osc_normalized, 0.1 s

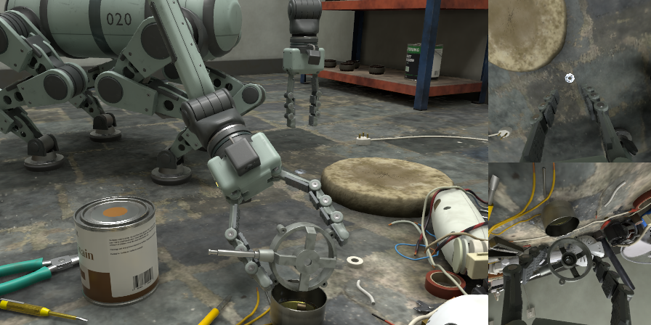R 537 -583 96, 64 -51 -57, 76 47 44, 90. L 448 2 132, 3 -4 -100, -80 -60 0, 46. Camera 594 -1053 361, -25 92 -31, 96 26 1

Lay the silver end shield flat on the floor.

[0.000, 0.000, 0.000, 0.000, 0.000, 0.000, -0.40, 0.000, 0.000, 0.000, 0.000, 0.000, 0.000, 0.21]
